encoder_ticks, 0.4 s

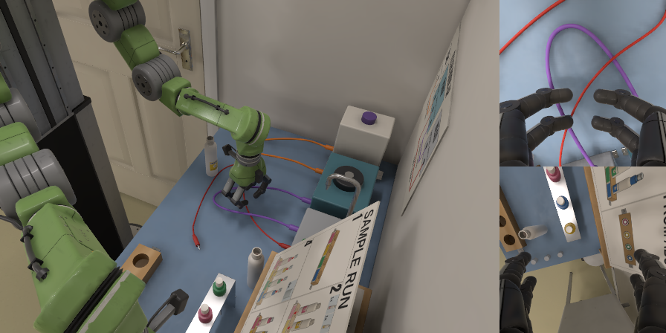R joints 27 13 61 43 118 154 101, 539 -417 276, 5 3 -100, 97 -22 4, 126, tips 18 -74 147, 18 74 147, -18 74 147, -18 -74 147. L joints -14 -17 47 66 41 -121 -58, 445 110 59, -1 1 -100, 40 92 0, 23, tips 19 19 130, 18 -19 131, -18 -19 130, -18 19 130. Torso joints 810. Base. Camera 710 -512 867, -27 65 -71, 91 42 3
2357,2198,2745,2532,3389,3804,3202,126,18,-74,147,18,74,147,-18,74,147,-18,-74,147,1892,1860,2586,2804,2519,669,1384,23,19,19,130,18,-19,131,-18,-19,130,-18,19,130,810,0,0,2048

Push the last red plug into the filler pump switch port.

2356,2200,2742,2534,3389,3803,3204,126,18,-74,147,18,74,147,-18,74,147,-18,-74,147,1723,1776,2614,2851,2506,683,1468,22,19,19,130,18,-19,131,-18,-19,130,-18,19,131,810,0,0,2048
